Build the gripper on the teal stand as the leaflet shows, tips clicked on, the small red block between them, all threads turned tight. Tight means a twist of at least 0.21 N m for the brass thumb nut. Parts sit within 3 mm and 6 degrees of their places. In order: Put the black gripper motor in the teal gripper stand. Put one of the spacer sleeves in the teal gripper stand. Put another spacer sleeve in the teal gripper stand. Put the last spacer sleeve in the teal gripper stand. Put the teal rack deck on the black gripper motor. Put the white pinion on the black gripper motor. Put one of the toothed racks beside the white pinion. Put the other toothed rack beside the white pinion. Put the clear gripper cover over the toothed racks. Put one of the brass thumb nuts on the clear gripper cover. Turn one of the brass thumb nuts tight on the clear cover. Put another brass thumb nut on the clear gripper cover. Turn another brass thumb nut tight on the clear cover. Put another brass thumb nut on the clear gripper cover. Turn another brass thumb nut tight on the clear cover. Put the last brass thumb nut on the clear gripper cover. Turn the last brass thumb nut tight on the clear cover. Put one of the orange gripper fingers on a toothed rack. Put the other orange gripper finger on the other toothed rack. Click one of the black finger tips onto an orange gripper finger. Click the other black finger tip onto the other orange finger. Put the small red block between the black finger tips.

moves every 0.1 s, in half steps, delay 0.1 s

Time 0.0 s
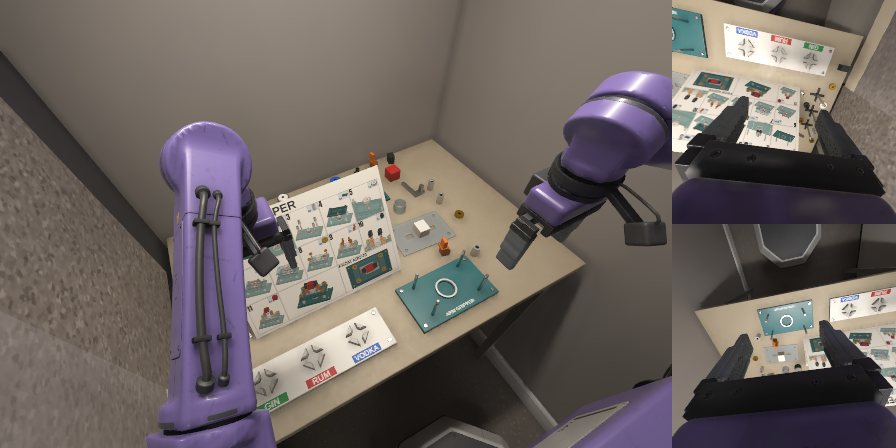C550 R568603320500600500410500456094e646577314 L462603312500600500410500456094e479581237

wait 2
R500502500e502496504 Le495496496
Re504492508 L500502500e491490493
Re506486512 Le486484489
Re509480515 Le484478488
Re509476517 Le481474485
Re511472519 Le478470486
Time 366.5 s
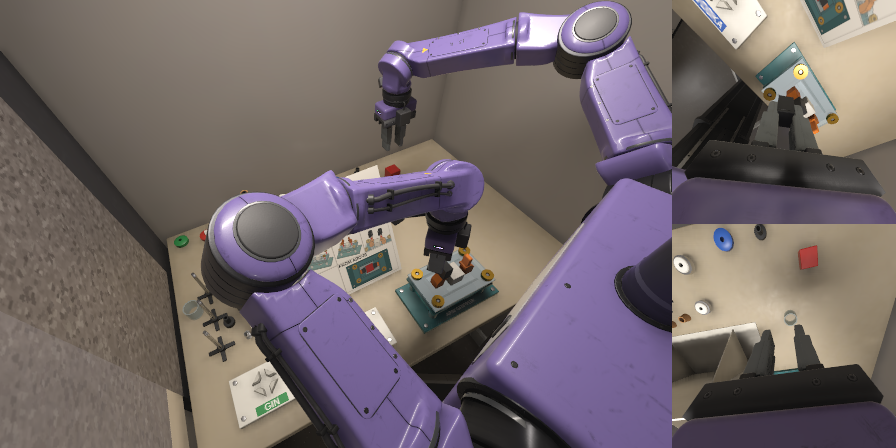C550 R529632430500600501590499544030e602557393 L545641339507600494545502589020e477560294

L598484541493588490500e578552572
L572494530494566492500
L548504520497544495500
L525508512498524497500
hold
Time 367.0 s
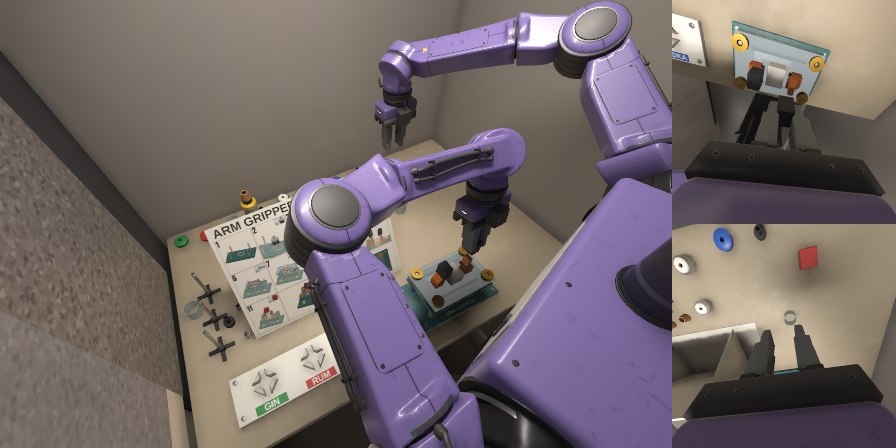C550 R529632430500600500590500544030e602557393 L564638347507599484588501548020e492570308

hold
hold
hold
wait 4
L500524500
L498546501
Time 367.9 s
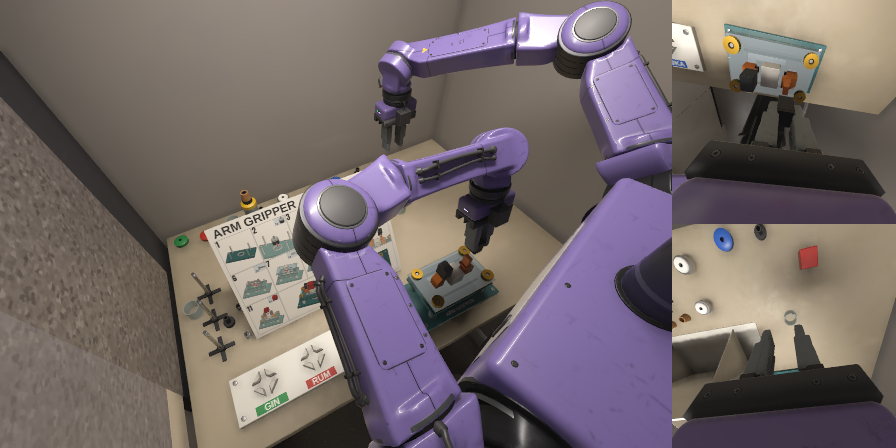C550 R529632430500600500590500544030e602557393 L565639348507598484590500544020e493571309

L498554501
L497546502
L498536501
L500530500
L500520500
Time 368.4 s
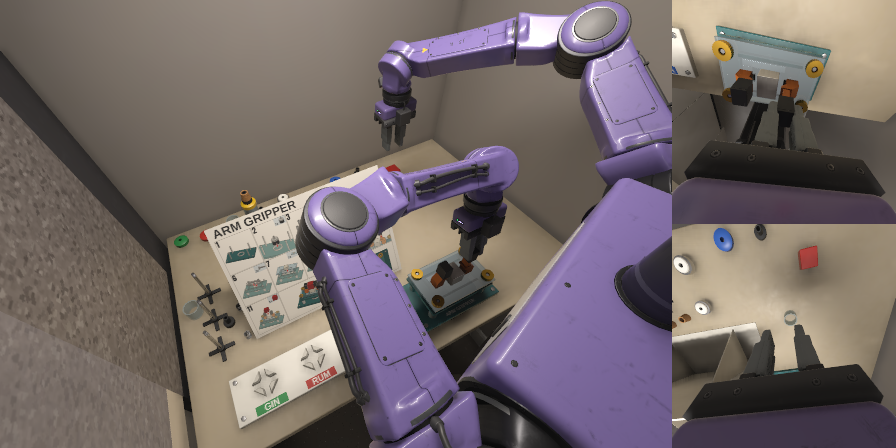C550 R529632430500600500590500544030e602557393 L565649348507598484590501544020e493576311

Le498512501
hold
hold
hold
hold
L500516500
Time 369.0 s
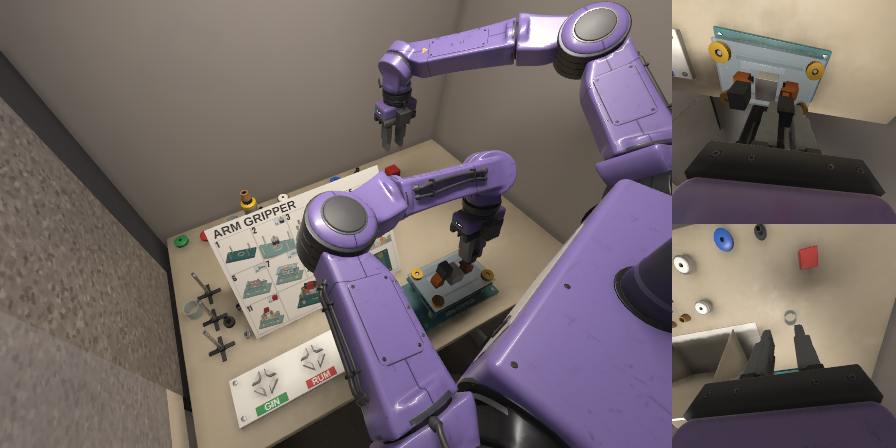C550 R529632430500600501590500544030e602557393 L565650348507598484590500544020e493578311

L500528500
L499536498
L499534498
L499532498
hold
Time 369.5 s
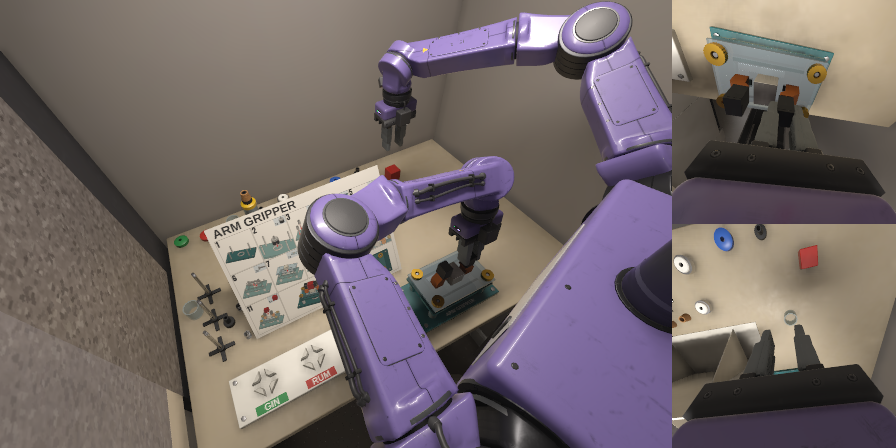C550 R529631429500600501590500544030e602557393 L565654348508598484590500544020e494579311

hold
hold
hold
Re498494497
Re488478486
Re475462476
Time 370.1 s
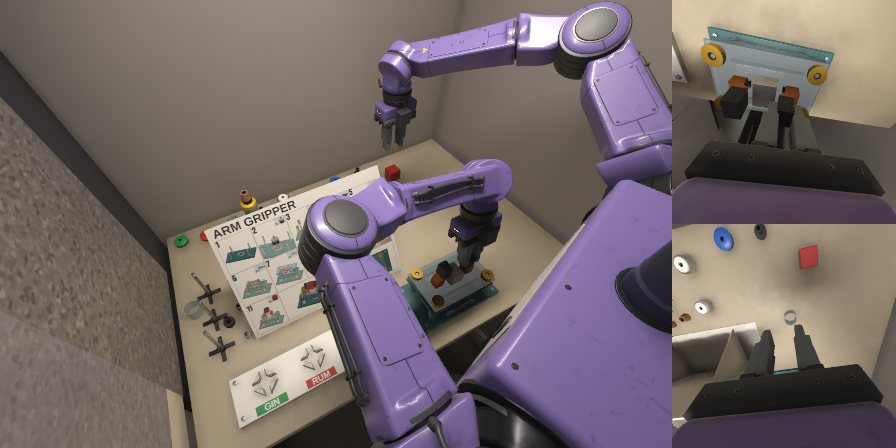C550 R529631429500600501590500544030e602557393 L565655348508598484590500544020e494580311

Re466454465
Re458452458
R500500503e456454455
Re452458453
Re448464451
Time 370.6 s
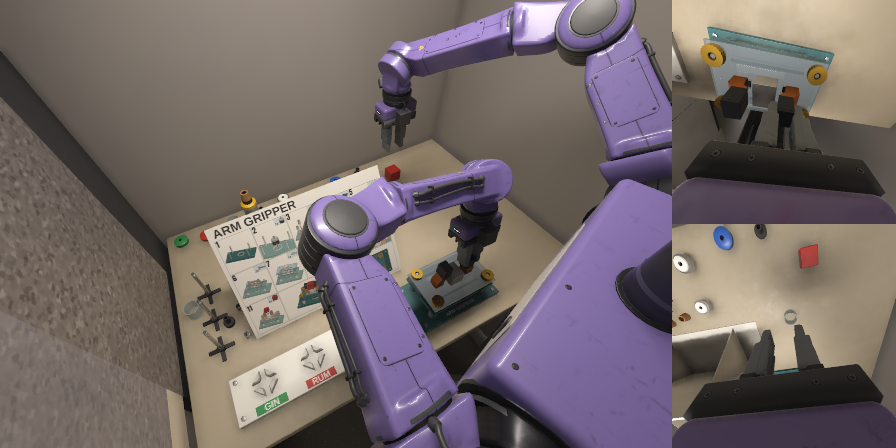C550 R529632429500600500590500545030e595549386 L565655348508598484590500544020e494580311

Re456474458
hold
hold
hold
hold
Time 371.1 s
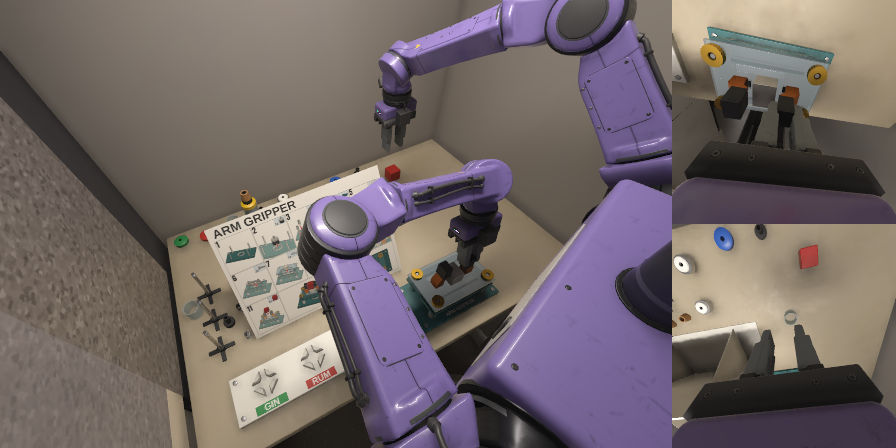C550 R529631429500600501590500544030e587544379 L565655348508598484590500544020e494580311

hold
hold
R502516513500464500500 L499508498
R506534525500428500500 L499504498500500500510
R510550535500396500500e511540539 L500502500
